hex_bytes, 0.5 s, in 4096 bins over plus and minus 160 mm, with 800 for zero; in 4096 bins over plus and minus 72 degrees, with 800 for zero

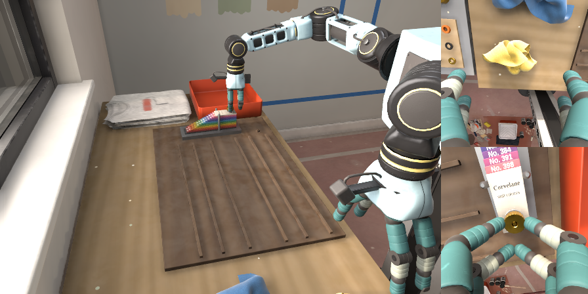R 49 524 1104, 0 100 0, -1 0 100, 20, tips 19 -18 131, 19 18 131, -19 7 127, -19 -7 127. L 216 362 313, 0 100 0, -25 0 97, 112, tips 19 66 131, 19 -66 131, -19 -66 131, -19 66 131. Base. Camera 1434, -1 54 84, 100 1 0

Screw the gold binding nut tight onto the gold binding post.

8547557F78027F7D25F32800800800800800800800800800800800800800800800800800800000800800800800800800800800800800800800800800800
